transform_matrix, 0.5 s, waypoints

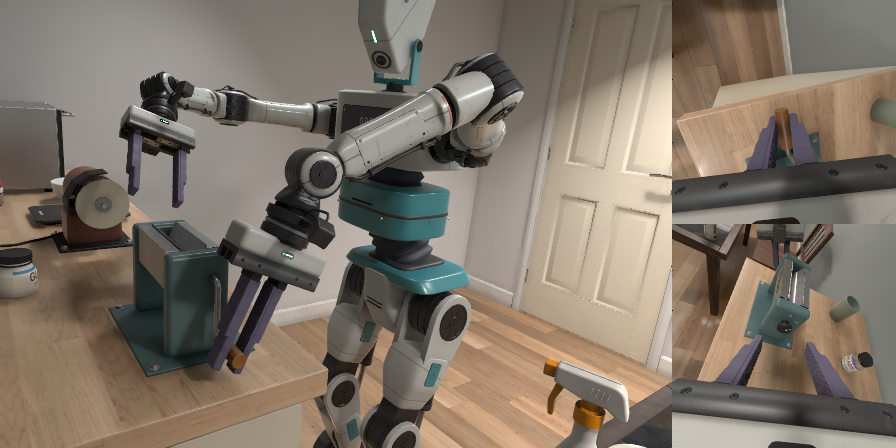R 646 51 1081, 24 71 -67, 94 0 33, 68. L 661 403 940, 43 0 -90, 90 0 43, 19. Camera 892 921 1266, -58 -78 -25, -81 58 8
right matrix: -0.238 0.942 0.236 0.646 0.708 0.002 0.706 0.051 0.665 0.335 -0.667 1.081; gripper: 0.068
left matrix: 0.000 0.905 0.426 0.661 1.000 0.000 -0.001 0.403 -0.001 0.426 -0.905 0.940; gripper: 0.019

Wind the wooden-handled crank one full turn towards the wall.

right matrix: -0.238 0.942 0.237 0.645 0.708 0.002 0.706 0.051 0.665 0.336 -0.667 1.082
left matrix: 0.000 0.905 0.426 0.658 1.000 0.000 0.000 0.404 0.000 0.426 -0.905 0.941; gripper: 0.042
